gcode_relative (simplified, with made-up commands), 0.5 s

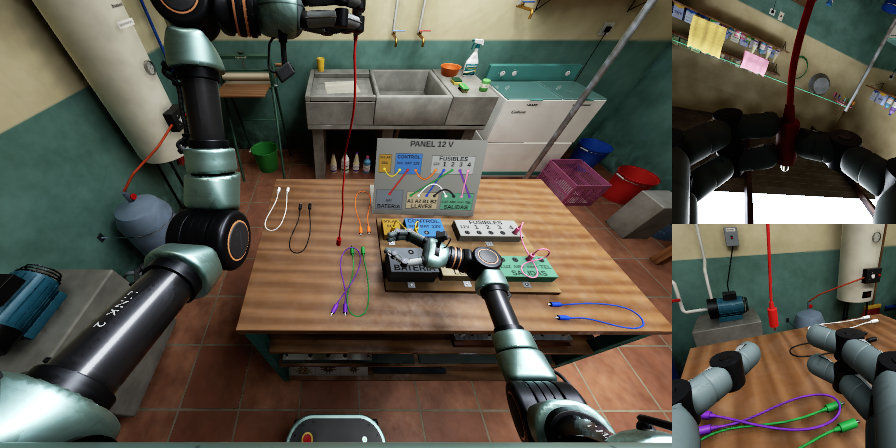R 551 -157 195, 31 95 -4, 95 -31 0, 32, tips 0 -25 146, 12 24 147, -12 24 147. L 596 -39 678, 17 -98 -9, 92 19 -34, 8, tips 0 14 129, 12 -10 130, -12 -10 130. Base. Head 0 48. Camera 134 -1 746, 67 0 -74, 0 -100 0

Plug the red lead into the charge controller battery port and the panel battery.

T1 G91 G1 X6.4 Y61.6 Z-5.0 A-7.3 B2.0 C0.3 S32.1
T2 G91 G1 X-0.2 Y0.1 Z0.0 A0.0 B0.0 C0.0 S0.0
